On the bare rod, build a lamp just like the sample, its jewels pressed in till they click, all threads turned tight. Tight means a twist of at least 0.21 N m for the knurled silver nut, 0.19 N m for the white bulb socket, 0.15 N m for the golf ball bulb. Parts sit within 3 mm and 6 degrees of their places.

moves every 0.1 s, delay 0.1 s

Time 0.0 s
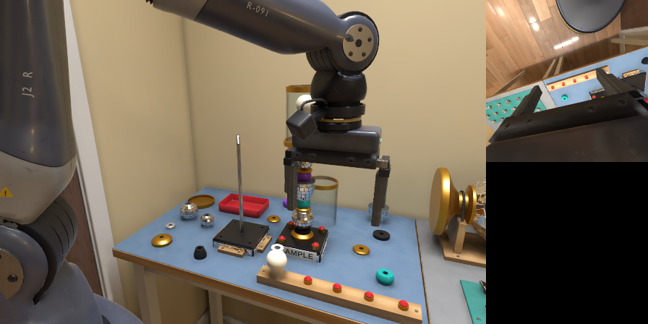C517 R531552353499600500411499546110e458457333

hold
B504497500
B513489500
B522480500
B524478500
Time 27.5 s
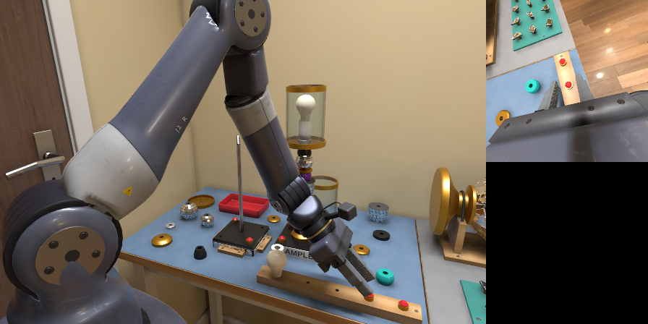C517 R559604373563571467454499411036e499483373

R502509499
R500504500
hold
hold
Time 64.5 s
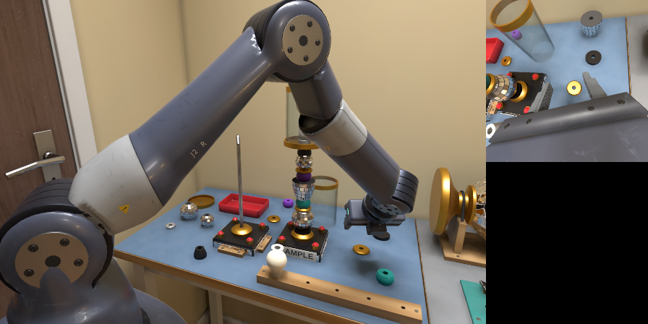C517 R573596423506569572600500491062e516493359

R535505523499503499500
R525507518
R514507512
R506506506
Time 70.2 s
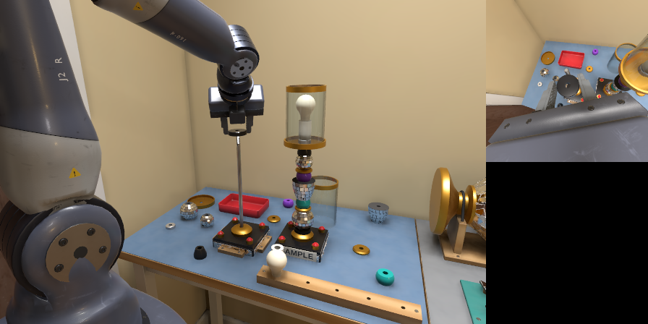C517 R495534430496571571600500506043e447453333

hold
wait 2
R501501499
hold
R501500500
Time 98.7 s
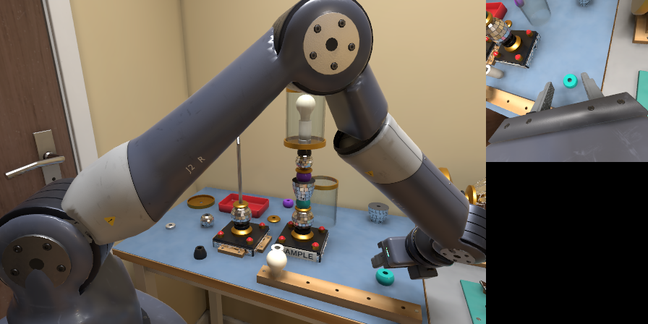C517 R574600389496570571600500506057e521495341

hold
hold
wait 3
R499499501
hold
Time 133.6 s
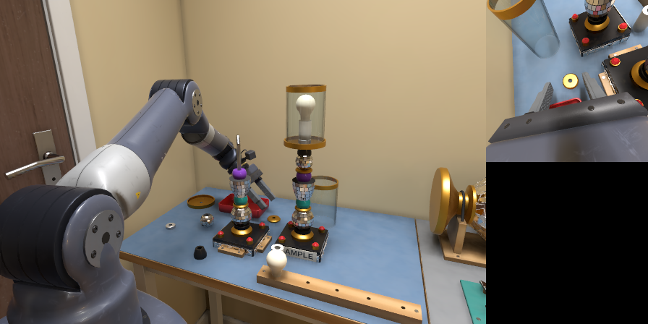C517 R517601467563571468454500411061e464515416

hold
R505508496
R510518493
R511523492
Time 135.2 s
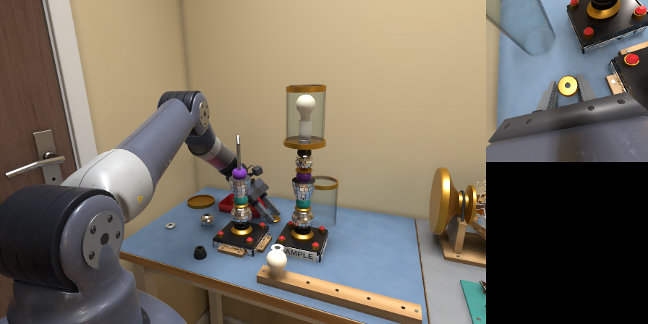C517 R522612465563571468454500411041e468521417

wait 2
R497486498
R494471497500499500500
R486456495500497500500
R479447492500496500500
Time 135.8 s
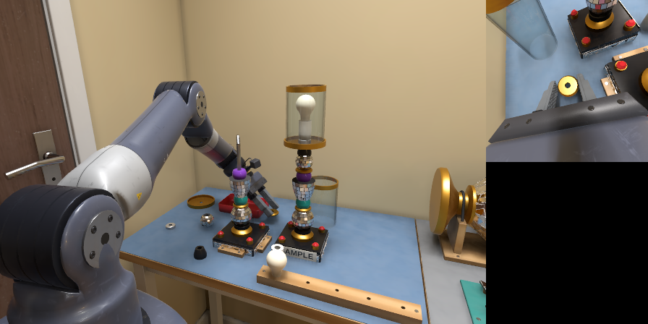C517 R519602464564571469456500410041e465511414

R473442490500496500500
R471443489500496500500
R469442488500495500500
R470444486500495500500
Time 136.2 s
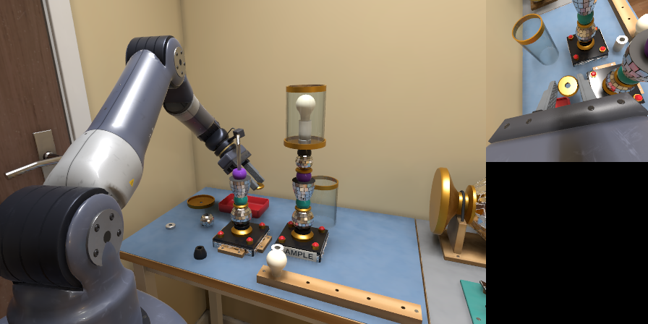C517 R506576460566571474463501407041e456490404

R471445482499495500500
R472447478499494500500
R474448474500492500500
R477451472500491500500
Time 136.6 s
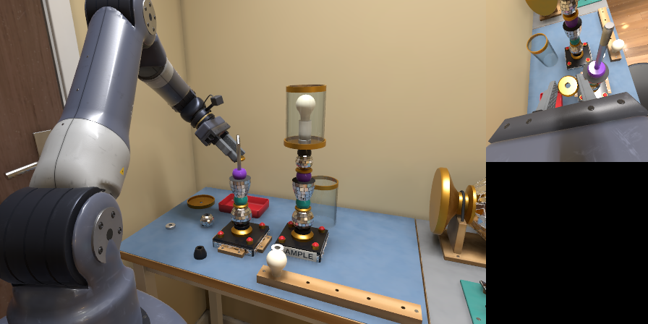C517 R495556453568571480471500404041e450476392

R481454470500491500500
R487459470500491500500
R495471478499493500500
R501483487499496500500
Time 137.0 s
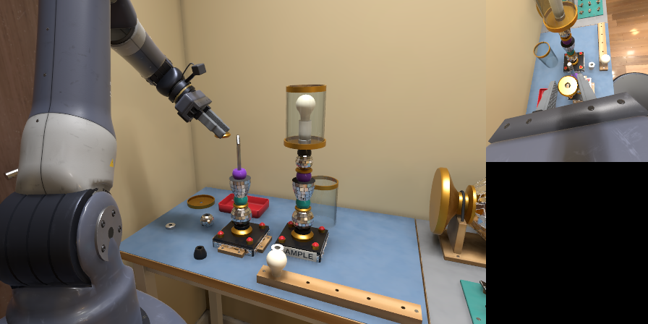C517 R487537440570571490485501401041e446462371

R504492494
R504496497
hold
hold
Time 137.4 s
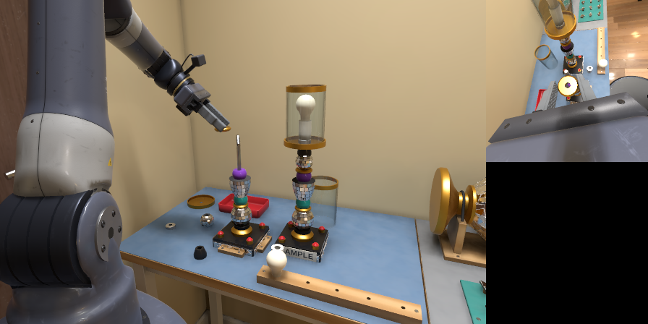C517 R488534438570570491487500401041e446460365

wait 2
R508500498
R516501497
R520500496
R518500496
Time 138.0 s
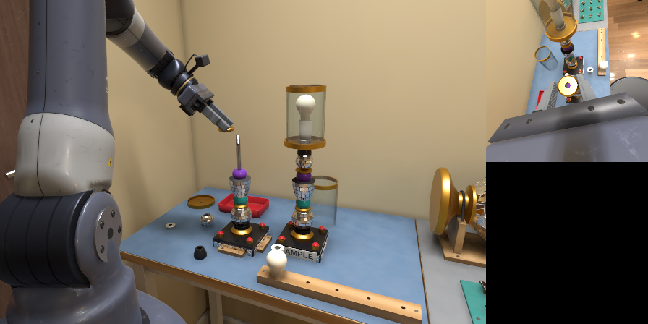C517 R493534438570571491487500401041e447460365

R512501497
R507502498
R503502499
R501503500
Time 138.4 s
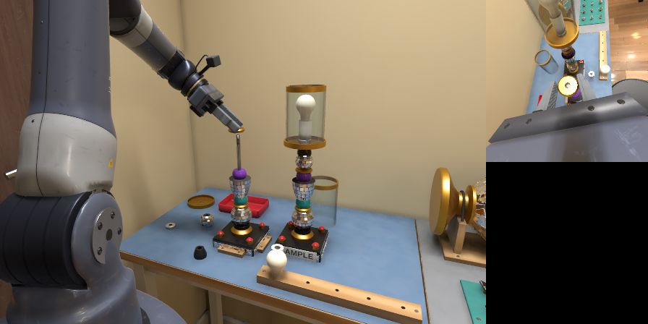C517 R497535437570571491487500401041e448460365

R500504500
R500505499
hold
hold
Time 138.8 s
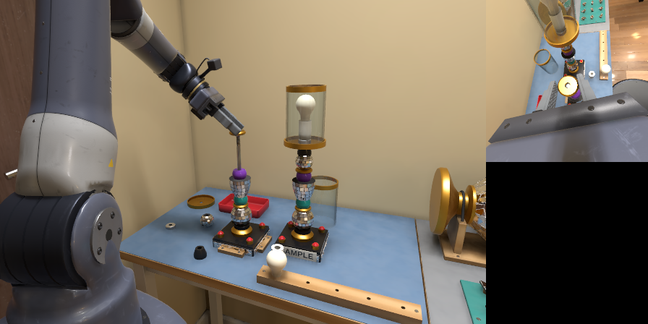C517 R497537437570570491487500401041e449460366

hold
R500516499
R500533499
R500542499
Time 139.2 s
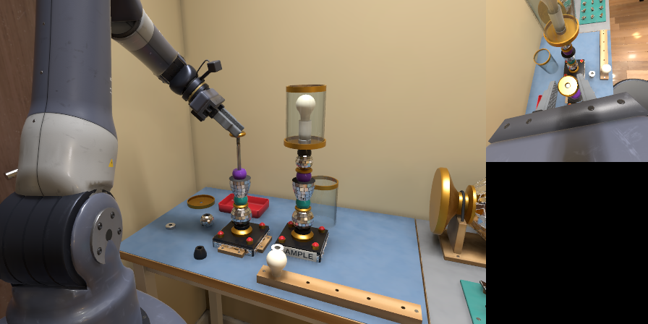C517 R497540437570570491487500401041e449460367

R500541499
R500533499
R500523499
R499511499
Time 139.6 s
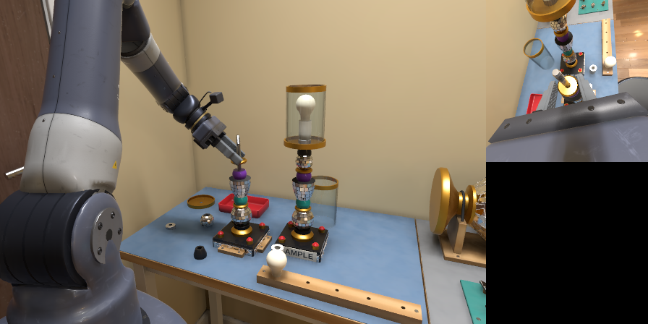C517 R497558437571570491487500401041e450465376

R500504499500499501513
hold
hold
hold
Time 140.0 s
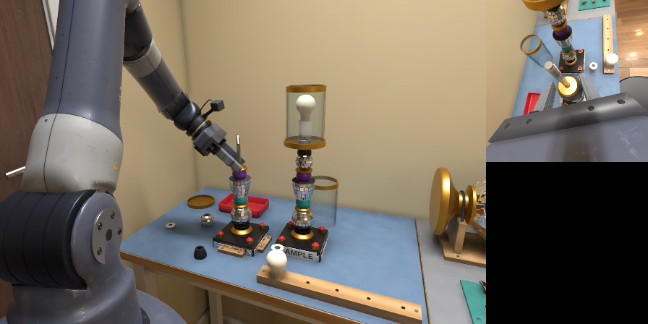C517 R497560437570571491488500401054e450465376

hold
R500499499
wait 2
R492493501
R483489503500500499500
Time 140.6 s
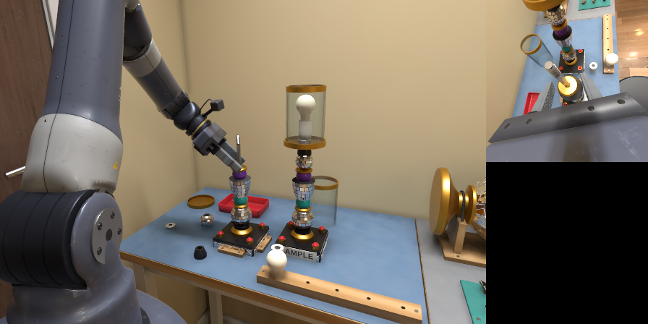C517 R497559437570571491488499401054e450465376

R479497507500500498500
R477512511500499498506
R472529518500495498500
R467541524500492499500
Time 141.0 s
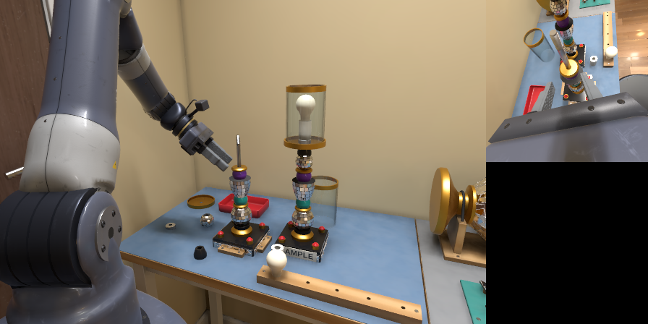C517 R485563443573569493491500400054e444468382

R464547526500489501500
R465549526500486502500
R468547525501485503500
R473543522500485502500
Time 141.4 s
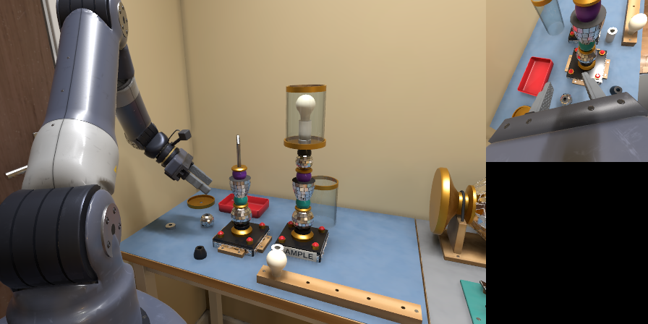C517 R472582453572569505507499400060e438477392

R482534515500489501500
R490526509500493501500
R497516504501496501500
R500509501
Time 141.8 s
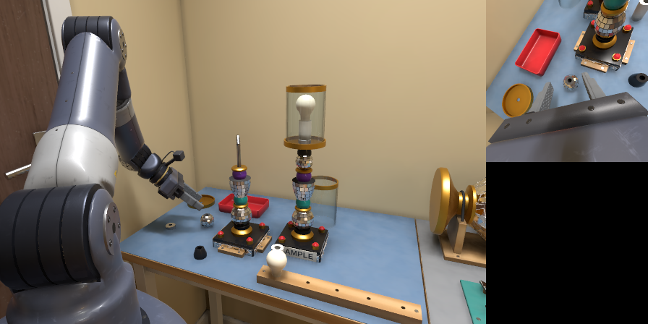C517 R465596460569570515522499402060e433486400

R501504499
hold
hold
hold
R506509500
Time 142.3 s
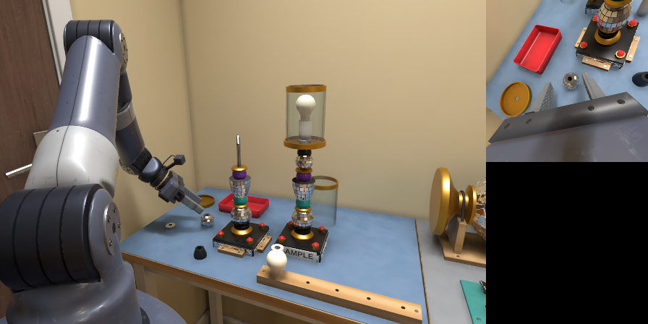C517 R465598460569571516522500403060e433487402

R512519500
R513524500
R510523500
R507518500
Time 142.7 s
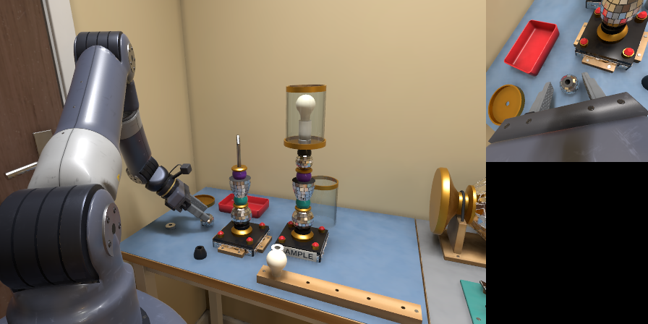C517 R469606460569571516522500402060e435492405

R504511499
R501504499
hold
hold
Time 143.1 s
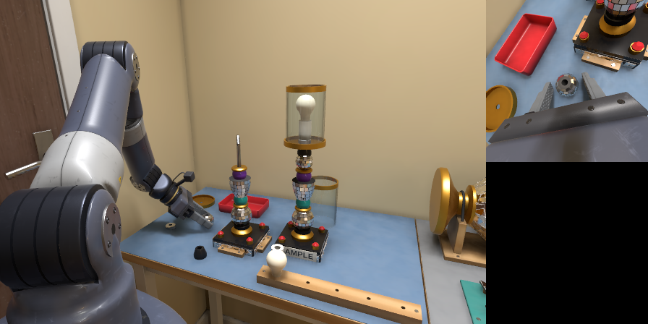C517 R470610460569570516522500403060e435496408

R500499499500500500475
hold
hold
R501499499
hold
